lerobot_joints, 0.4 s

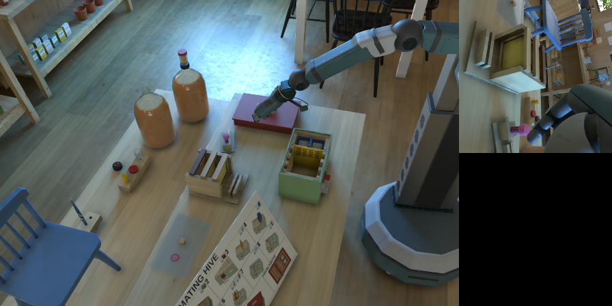R joints 83 74 49 12 -40, 149 -789 982, -36 -28 -89, 62 -78 0, 7, tips 16 31 123, 16 63 124, 6 43 71. Torso joints 796. Base. Camera 1292 -601 2065, -65 -19 -74, -19 98 -8
{"j1.pos": 82.8, "j2.pos": 74.3, "j3.pos": 48.6, "j4.pos": 12.5, "j5.pos": -40.3, "grip.pos": 8, "thumb_x.pos": 15.5, "thumb_y.pos": 30.6, "thumb_z.pos": 123.2, "index_x.pos": 16.1, "index_y.pos": 62.9, "index_z.pos": 124.2, "middle_x.pos": 6.3, "middle_y.pos": 43.3, "middle_z.pos": 71.0, "t1.pos": 796.3, "forward.pos": 0.0, "left.pos": 0.0, "turn_left.pos": 0.0}

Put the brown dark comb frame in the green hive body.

{"j1.pos": 82.8, "j2.pos": 75.0, "j3.pos": 47.2, "j4.pos": 12.9, "j5.pos": -41.5, "grip.pos": 17, "thumb_x.pos": 15.5, "thumb_y.pos": 24.9, "thumb_z.pos": 124.3, "index_x.pos": 15.1, "index_y.pos": 68.6, "index_z.pos": 125.2, "middle_x.pos": 6.3, "middle_y.pos": 43.4, "middle_z.pos": 73.3, "t1.pos": 796.4, "forward.pos": 0.0, "left.pos": 0.0, "turn_left.pos": 0.0}
